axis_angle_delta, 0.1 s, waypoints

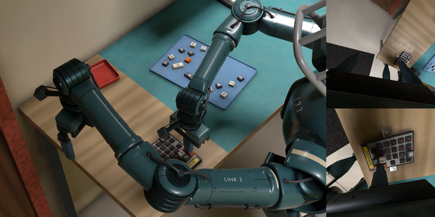R 382 94 51, 0 0 -100, 96 -28 0, 0. L 536 339 306, 0 0 -100, 0 -100 0, 110. Base. Camera 0 896 1340, 31 -54 -78, -88 -48 -2

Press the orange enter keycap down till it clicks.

right position: 0.0 0.0 -0.4
left position: 0.0 0.0 -0.1
base: 0.0 0.0 0.0
